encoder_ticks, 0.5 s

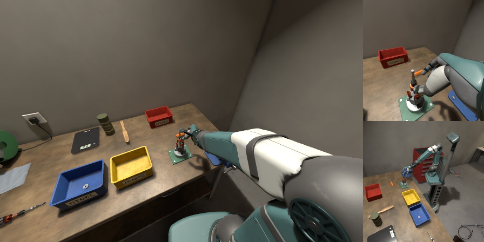R joints -8 -9 142 -6 52, 500 102 1097, 34 53 -78, 86 -51 3, 23, tips 15 20 124, 15 74 125, 6 43 75. Torso joints 635. Base. Camera 25 164 1597, 77 -8 -64, -10 -99 0
1952,1946,3662,1979,2638,23,15,20,124,15,74,125,6,43,75,635,0,0,2048

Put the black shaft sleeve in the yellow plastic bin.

1933,2003,3654,1930,2636,15,15,23,124,15,70,125,6,43,74,635,0,0,2048
